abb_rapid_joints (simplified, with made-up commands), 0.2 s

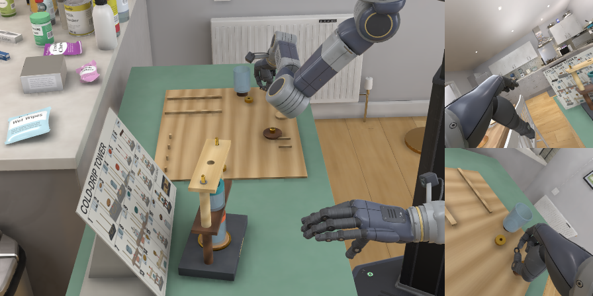R joints 66 45 84 87 -29 -57 -26, -137 -634 57, 0 0 -100, -61 -79 0, 3, tips 18 33 107, 19 58 108, 7 44 68, -10 42 60, -22 40 54. L joints 4 63 -36 38 107 -47 -68, 711 -67 289, 26 -68 -69, -43 56 -71, 96, tips 15 12 123, 21 -106 124, 4 -106 125, -13 -107 122, -28 -104 102. Torso joints 622. Base. Camera 1501 203 1013, -72 -44 -54, -50 86 -3
T_ROB_R: MoveAbsJ [65.8,44.7,84.5,86.8,-28.8,-57.4,-26.4], v10, fine, tool0;
T_ROB_R: g_MoveTo 2.8;
T_ROB_R: Set_thumb [17.6,33.1,106.8];
T_ROB_R: Set_index [18.9,57.7,108.3];
T_ROB_R: Set_middle [6.7,44.0,67.9];
T_ROB_R: Set_ring [-9.7,41.6,59.6];
T_ROB_R: Set_little [-21.5,40.5,54.1];
T_ROB_L: MoveAbsJ [4.3,63.2,-35.7,37.9,106.8,-46.8,-67.5], v10, fine, tool0;
T_ROB_L: g_MoveTo 96.0;
T_ROB_L: Set_thumb [15.1,12.0,123.1];
T_ROB_L: Set_index [21.1,-105.7,124.2];
T_ROB_L: Set_middle [4.0,-106.2,125.3];
T_ROB_L: Set_ring [-12.5,-106.9,121.5];
T_ROB_L: Set_little [-28.1,-104.4,102.2];
Set_torso [621.5];
Set_base [0.0,0.0,0.0];

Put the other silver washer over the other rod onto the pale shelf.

T_ROB_R: MoveAbsJ [56.7,43.5,86.7,96.2,-26.0,-63.8,-30.2], v300, fine, tool0;
T_ROB_R: g_MoveTo 0.4;
T_ROB_R: Set_thumb [17.6,35.6,105.2];
T_ROB_R: Set_index [19.3,54.3,106.4];
T_ROB_R: Set_middle [6.7,44.0,67.4];
T_ROB_R: Set_ring [-9.8,41.5,59.3];
T_ROB_R: Set_little [-21.3,40.4,54.1];
T_ROB_L: MoveAbsJ [4.3,63.2,-35.8,37.9,106.7,-46.8,-67.4], v10, fine, tool0;
Set_torso [620.6];
Set_base [0.1,0.1,0.0];
